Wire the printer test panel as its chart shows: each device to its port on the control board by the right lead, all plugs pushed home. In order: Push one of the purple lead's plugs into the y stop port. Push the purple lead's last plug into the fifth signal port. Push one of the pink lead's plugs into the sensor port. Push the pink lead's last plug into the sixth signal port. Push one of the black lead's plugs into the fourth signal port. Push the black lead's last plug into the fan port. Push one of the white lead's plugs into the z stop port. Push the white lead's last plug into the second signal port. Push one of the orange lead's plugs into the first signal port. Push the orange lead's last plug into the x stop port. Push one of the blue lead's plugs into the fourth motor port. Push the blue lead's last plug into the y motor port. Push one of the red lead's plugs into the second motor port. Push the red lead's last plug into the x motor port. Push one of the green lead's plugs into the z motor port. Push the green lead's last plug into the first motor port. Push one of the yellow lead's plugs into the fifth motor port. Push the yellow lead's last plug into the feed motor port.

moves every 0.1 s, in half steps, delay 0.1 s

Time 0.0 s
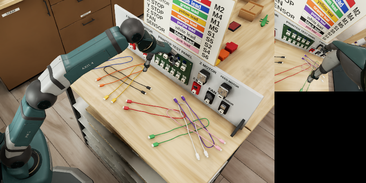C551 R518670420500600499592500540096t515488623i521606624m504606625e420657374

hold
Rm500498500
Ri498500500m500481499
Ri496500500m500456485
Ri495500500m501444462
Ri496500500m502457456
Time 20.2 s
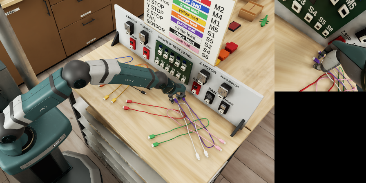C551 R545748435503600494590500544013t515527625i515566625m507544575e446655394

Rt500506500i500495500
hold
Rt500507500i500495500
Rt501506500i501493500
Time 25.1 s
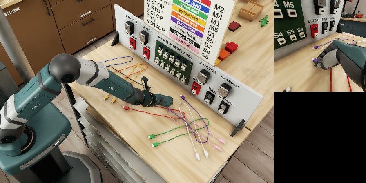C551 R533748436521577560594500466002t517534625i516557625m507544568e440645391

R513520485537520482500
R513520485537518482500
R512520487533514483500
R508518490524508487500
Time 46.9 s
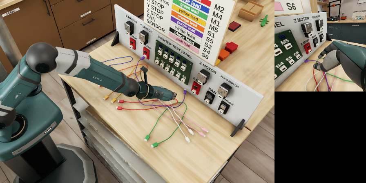C551 R535725430538568563585500448013t515527625i515567625m506543575e422637395

hold
R502502500
R509510502
R521520504
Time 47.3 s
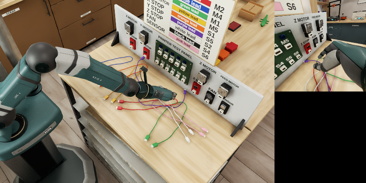C551 R534726430538568562585500448013t515527625i515567625m506543575e422637395

R537538502
R548550504
R556548514
R557536525
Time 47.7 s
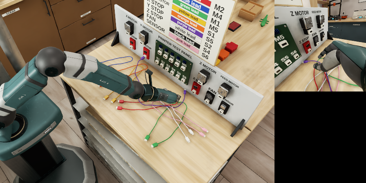C551 R540731431538568562585500448013t515527625i515567625m506543575e428644396

R546524525500498498500
R530514516500498498500
R514506507
hold
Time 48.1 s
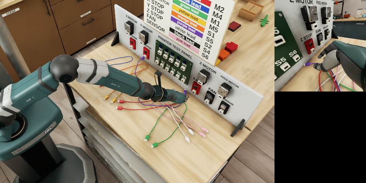C551 R550738436537568563586500449013t515527625i515567625m506543575e435654399

R500500500
hold
R502502502
R506510511500498500500
R513520524
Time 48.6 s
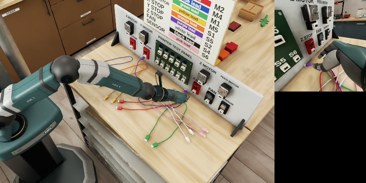C551 R552739436537568563586500449013t515527625i515567625m506543575e436655399

R519530533500496500500
R522534534500496500500
R519528529
R513522522500498500500
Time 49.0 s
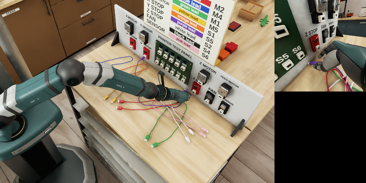C551 R555745443536568564587500451013t515527625i515567625m506543575e439663402

R508518517500498500500
R507514513
R504510507
hold
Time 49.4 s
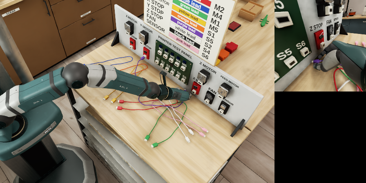C551 R557748447535568564588500453013t516527625i515566625m506543575e441668404

R500508502500500500500t498500499
Rt499506499i500496500
Rt499506500
Rt499504500i500496500
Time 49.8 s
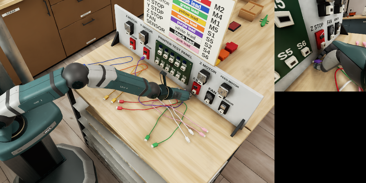C551 R558748447535568565588500453012t516528624i516566625m506543575e441669404

Rt499503500i500495500
Rt499504500i500495500
Ri500494500
Rt499504500i500493500
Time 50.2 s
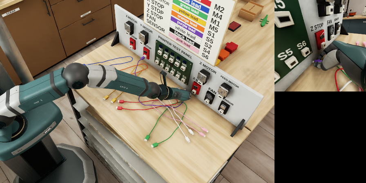C551 R558748447535568565588500453005t516533625i516562626m506543575e441669404

Rt499499500i501493500
Rt499502499i500496498
R498508500t500507498i501493497m500500499
Rt500511497i501490496m500500497
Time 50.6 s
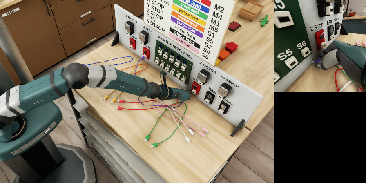C551 R558748447535568565588500453003t516533625i516559627m506543575e441669404

Rt500512496i502489496
Rm500500497
Rm500500497
Rt499510497m500500497
hold
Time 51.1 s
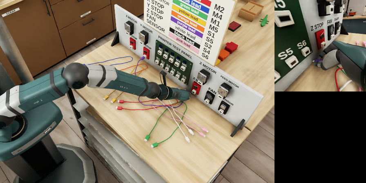C551 R557748447535568565588500453000t517535624i517557625m506543570e441669404

Ri501490497m500500497
R497504497
R485502489
R468498482m500500497
R450490486
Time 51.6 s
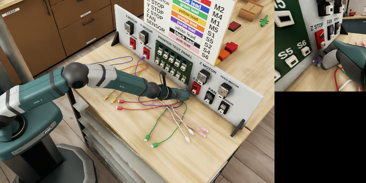C551 R557748447535568565588500453001t517535624i516557626m506544567e440667404

R438482497498498502500
R435478512498496502500t501511497m500501498
R438478524500494500500
R440486534500492500500
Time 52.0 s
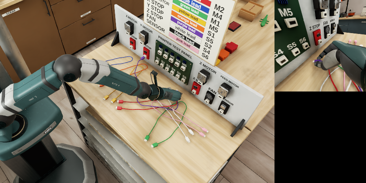C551 R545745445534568565589500454001t516535624i516557626m506544564e435656403

R441494539500492500500t500509497i501491497m500501499
R442502543500490502500t500506498i501494498
R444508545500490500500t500504499i500495499m500500501
R452512541500490500500m500499502
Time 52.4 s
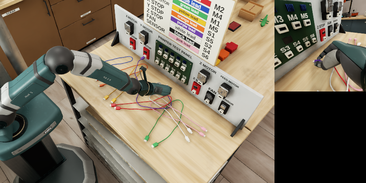C551 R534744451531568566591500458002t516535624i516558626m506545563e430649406

R459516536500492500500m500499503
R473520524500494502500i501495498
R483524516
R492518508
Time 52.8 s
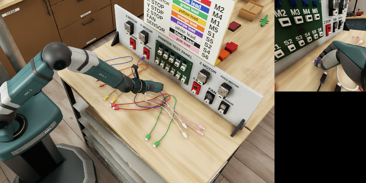C551 R524747459527568568593500464002t516534624i516558626m507544565e428648409

hold
Rt500506498i501493498
Rt500506498i501492497
R498508502497498503500t500507498i501491497m500500499
